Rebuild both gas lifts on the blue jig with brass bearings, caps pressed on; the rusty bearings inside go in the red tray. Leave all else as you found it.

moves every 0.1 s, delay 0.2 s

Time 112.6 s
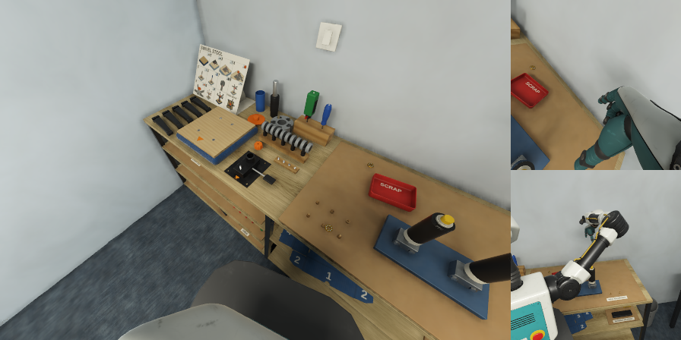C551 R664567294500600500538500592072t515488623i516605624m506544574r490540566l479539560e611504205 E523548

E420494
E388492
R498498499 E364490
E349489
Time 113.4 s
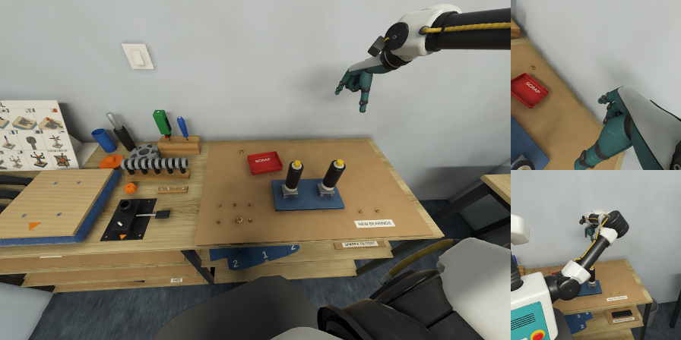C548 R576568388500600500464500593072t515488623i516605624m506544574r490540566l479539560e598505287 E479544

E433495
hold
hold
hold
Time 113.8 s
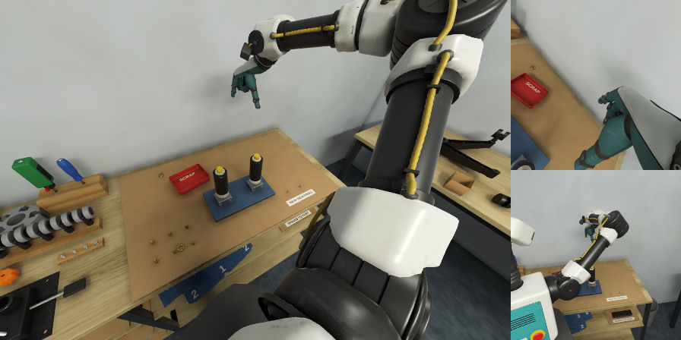C545 R494569404500600500425500566072t515488623i516605624m506544574r490540566l479539560e561506325 E452543

hold
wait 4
R502499497
R505502496499500499500
R509505496498500499500
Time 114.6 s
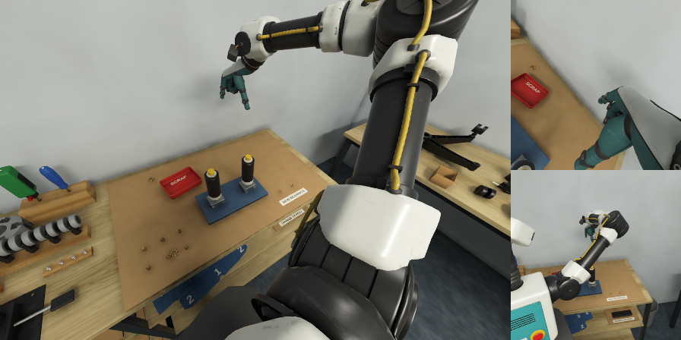C545 R485569403500600500421500562072t515488623i516605624m506544574r490540566l479539560e556506328 E449542

R511507495498499499500
R513509493497499499500
R514511491497499499500
R513513490497499499500
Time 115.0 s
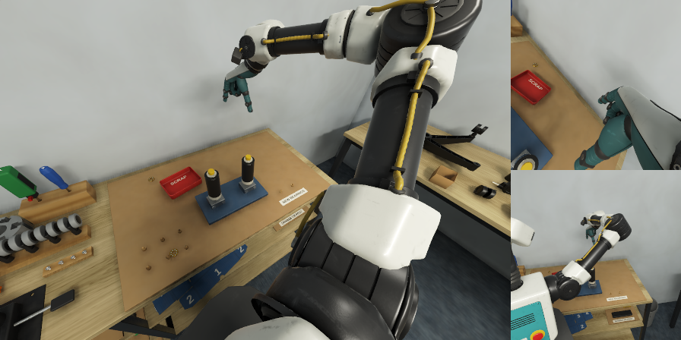C545 R488571402501600498421502562072t515488623i516605624m506544574r490540566l479539560e560510329 E449542

R511515489497499498500
R509516489497499498500
R506516489497499498500
R503516488498498498500
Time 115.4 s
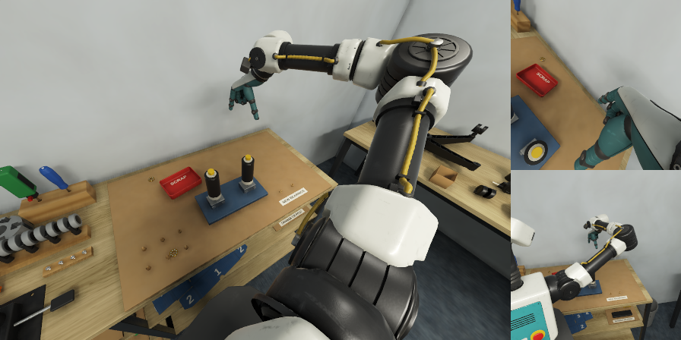C545 R494578399503600493420507560072t515488623i516605624m506544574r490540566l479539560e568523331 E449542

R499514488
R494512489e504551507
R490510489501499500500
R487507489502499500500
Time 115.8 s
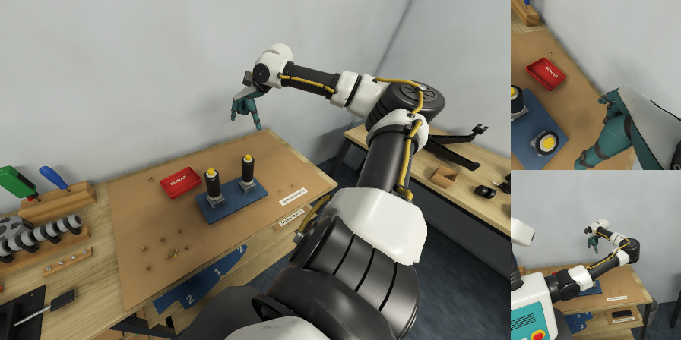C545 R495584395505599490419510558072t515488623i516605624m506544574r490540566l479539560e574541333 E449542

R485502490503500500500
R483501490503501501500
R483498490503501501500e500479499
R482495491503501502500
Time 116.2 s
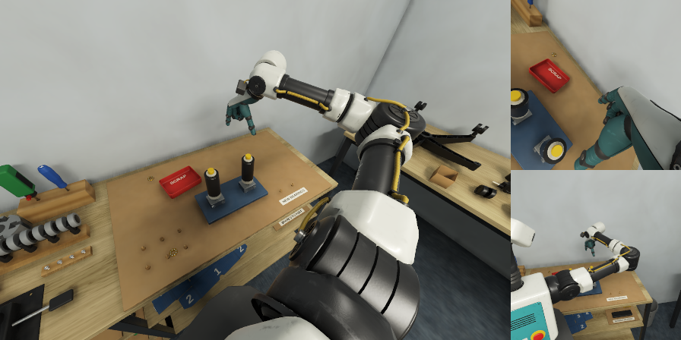C545 R491588391505600492419509558072t515488623i516605624m506544574r490540566l479539560e574547334 E449542

R482494493502501502500
R484490494503502502500
R487493493503502503500
R490493494
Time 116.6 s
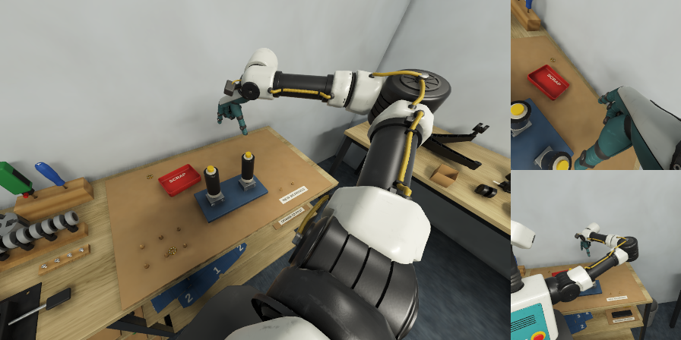C545 R484585387503600497420505559072t515488623i516605624m506544574r490540566l479539560e571531332 E449542

R493494495501501502500
R495496496
hold
R499498499
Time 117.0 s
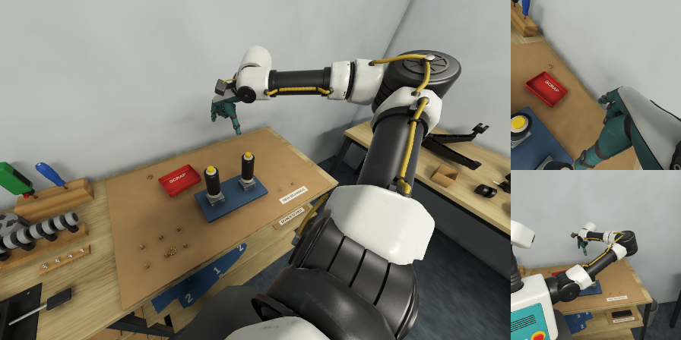C545 R479583385500600500421501561072t515488623i516605624m506544574r490540566l479539560e570527332 E449542

hold
hold
hold
hold
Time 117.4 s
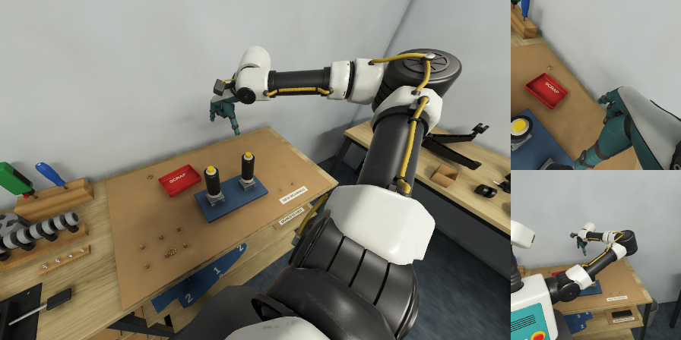C545 R479583385500600500421500561072t515488623i516605624m506544574r490540566l479539560e569526332 E449542

R500497498
R499497497
R499497497
hold
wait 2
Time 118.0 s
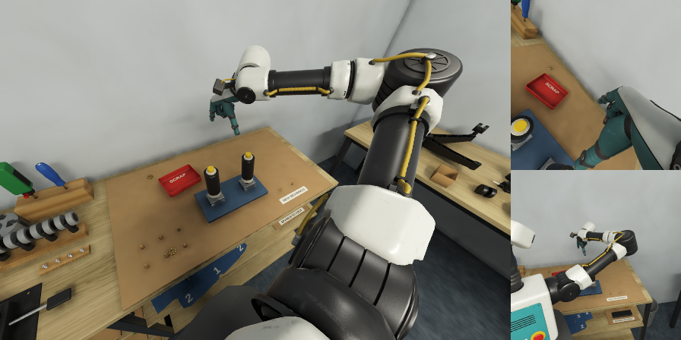C545 R478582384500600500421500562072t515488623i516605624m506544574r490540566l479539560e569526331 E449542

hold
R500499498
R502501497
R503504496500500499500
R504507494
R503508493499500499500
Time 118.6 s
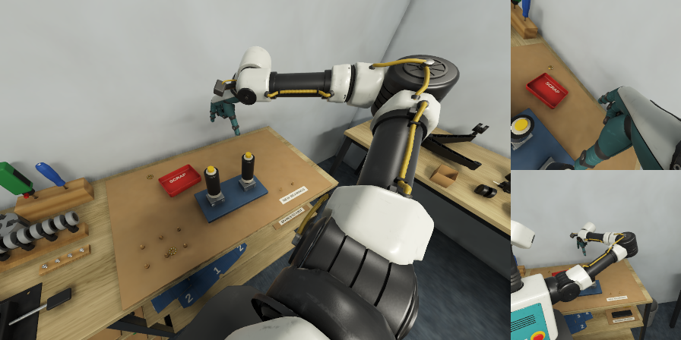C545 R479583384500600500421500561072t515488623i516605624m506544574r490540566l479539560e571528332 E449542

R502509492
R501509491
R499509489500500499500
R497509488e498544503
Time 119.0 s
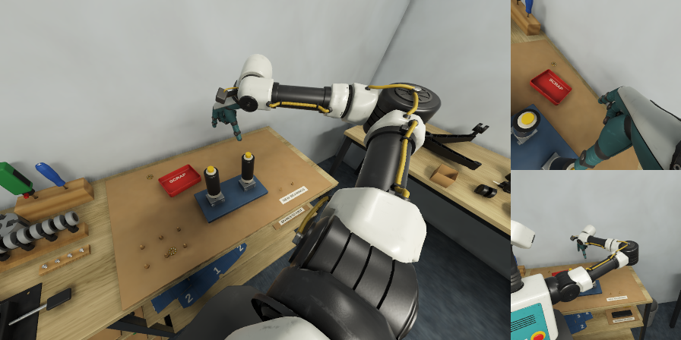C545 R481587381501600499421502562072t515488623i516605624m506544574r490540566l479539560e573539333 E449542

R495507488e495548502
R493506487500499500500e489551503
R491504488e486545500
R490502488501500500500
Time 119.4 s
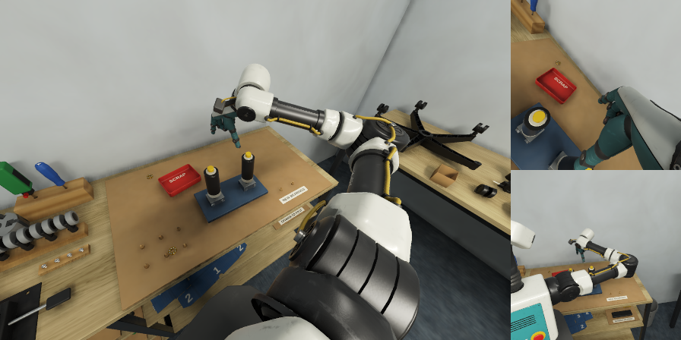C545 R480591377502600498421502561072t515488623i516605624m506544574r490540566l479539560e573558335 E449542

R490501488
R490499489501500501500
R492498491
R494498492
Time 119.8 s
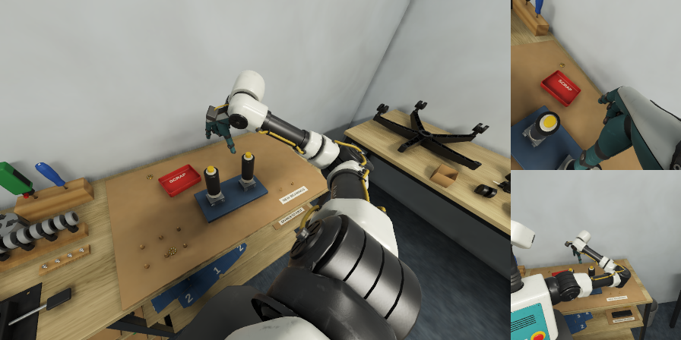C545 R476593372501600499421501561072t515488623i516605624m506544574r490540566l479539560e564579335 E449542

R495498493
R497498496500501500500
hold
R499498499
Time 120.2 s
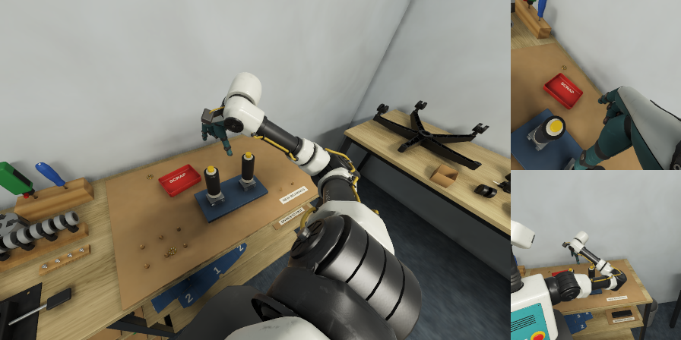C545 R474593370500600500421500561072t515488623i516605624m506544574r490540566l479539560e559585334 E449542

hold
hold
hold
R493504483t500502501i500498501
R487510469501500501500t500512501i499489501
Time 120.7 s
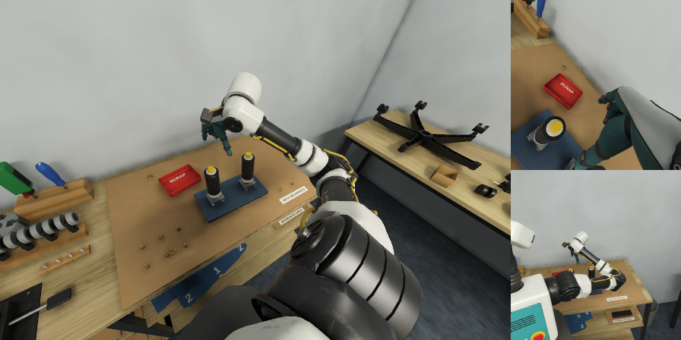C545 R474593369500600500421500562072t515488623i516605624m506544574r490540566l479539560e558586334 E449542

R487515469i499489501
R492516479t500513501i500487499
R496511490i500487489
Rt500503498i501486484
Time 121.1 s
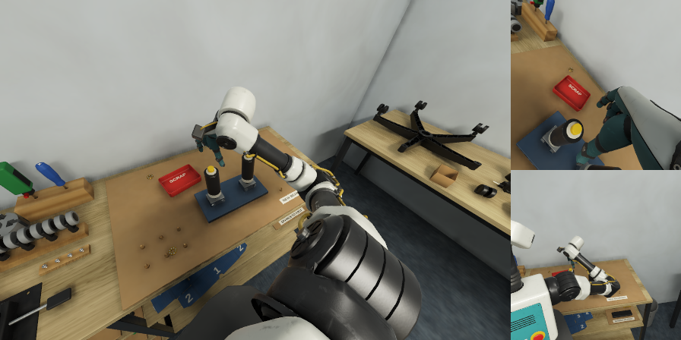C545 R470597361499600500421499562059t515496625i515596625m506544574r490540566l479539560e552597330 E449542

Rt500506494i501489485
Rt500510486i501490492
Rt500511483i501490497
Rt501510487i501494499
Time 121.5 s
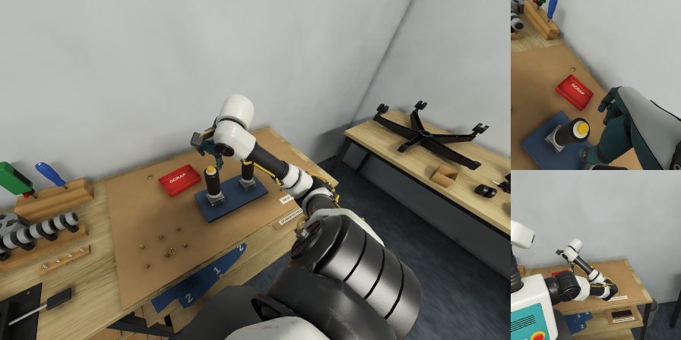C545 R469600359499600500421499562039t516507622i516577609m506544574r490540566l479539560e550602328 E449542

Rt501510494i501495500
R498498499t501510498
Rt500505499i501492498m500500499r500501499l500500499
Rt500499500i500499500m501500500r500501500
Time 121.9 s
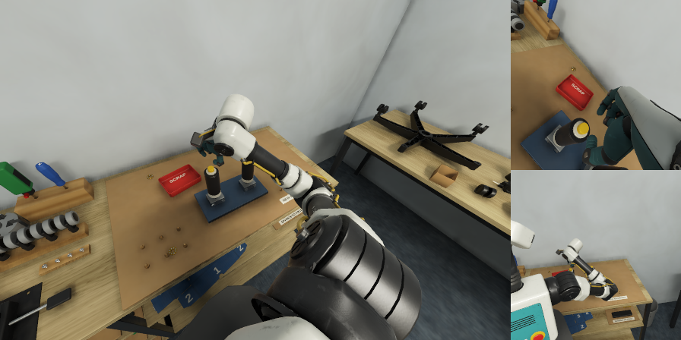C545 R469600359500600500421499562021t516520607i517569608m506544574r490540566l479539560e550602328 E449542

Rt501501500m501500500
Ri500501500m500500501
R500504499t501510497i502491496m500500498r500500498l500500499
R500515499t500502500i500501500m499500500r500499500l500500501
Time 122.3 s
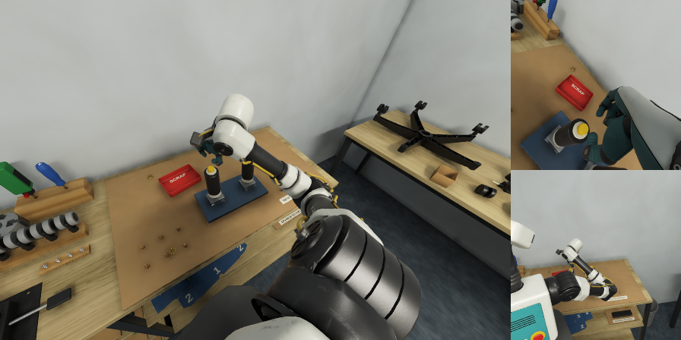C545 R469600359499600500421499562017t517523607i517566608m507544574r490540566l479539559e549603328 E449542

R500522499l500500501
R500524499r500500501
R500520499
R499514499500500499500
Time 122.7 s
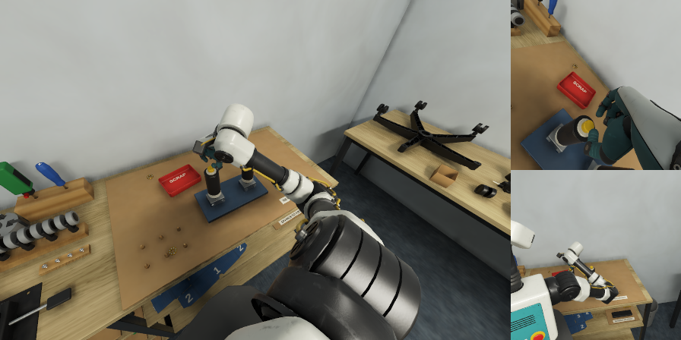C545 R469606359499600500421499562012t517528606i518565607m506544574r490540566l479539560e551604325 E449542

R499508499
hold
hold
hold
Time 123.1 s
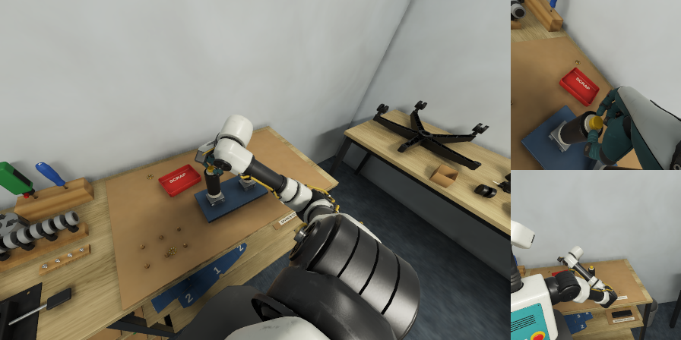C545 R470613359500600500421500562014t517526607i518568608m506544574r490540566l479539560e552609321 E449542

Rt500505500i500495500
hold
Ri500495500
R499499499t500500499i500499500
Rt500505497i501494497m500500499r500500499l500500499
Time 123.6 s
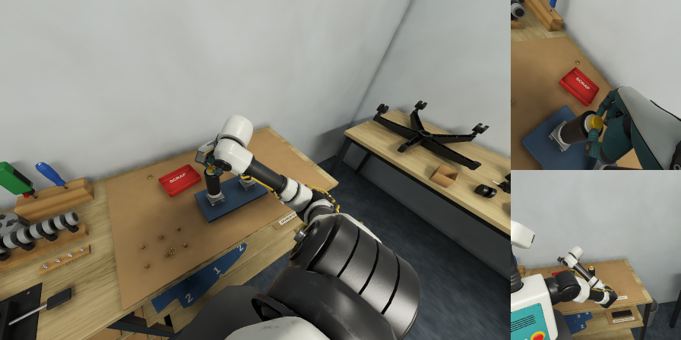C545 R470613359500600500421500562010t517529607i518565608m506543574r490540566l479539560e552609321 E449542

Rt502515492i503485491m500500497r500500497l501500497
Rt503524486i505478485
R499498498i505478485m500500497r500500497
Rt503525485i505476485m500500497r500500497l501500497
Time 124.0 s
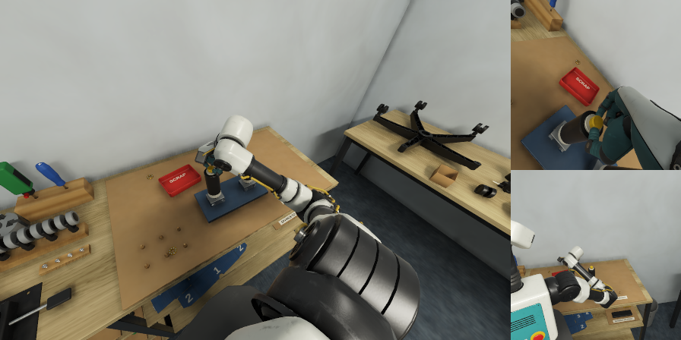C545 R470613359500600500421500562007t517531606i518562607m506543573r490540565l479539559e552609321 E449542

Ri505476484m500500497
Rm500500497r500500497
Rm501500497r500500497l500500498
R498498498
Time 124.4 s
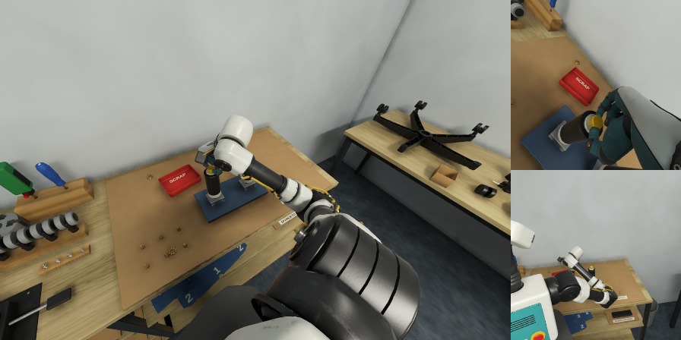C545 R470613359500600500421500562006t517532606i518563608m506543569r490540562l479539556e552609321 E449542

R498497498t503525484m500500497r500501497l500501498
R498495498
R498492498
R498490498i505475482m500501498r499501499l500501499
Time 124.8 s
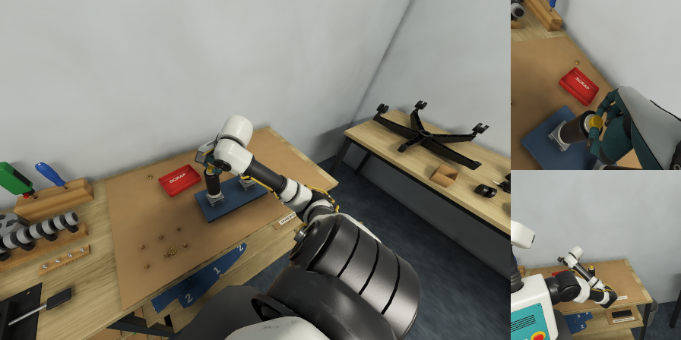C545 R470613359500600500421500562006t517532607i518563608m507543566r490540558l479539553e551609321 E449542

R499487498500500501500
R499487498
R499490499m500501500r500502499l500501499
R499491500
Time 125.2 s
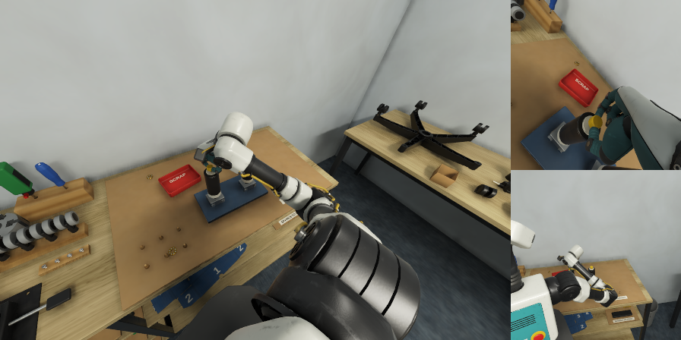C545 R469610359500600500421500562006t517532607i518562609m506544563r490541557l479541552e552607323 E449542

R500491500
R500490499
R499491498
R499493498
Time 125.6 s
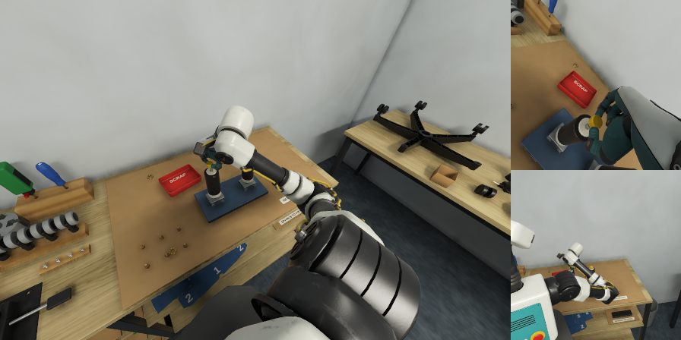C545 R470607359500600500421500562007t517532607i518562609m506545563r490543556l478542551e552604325 E449542

hold
R499498499
hold
R499498499t503523484i505477483
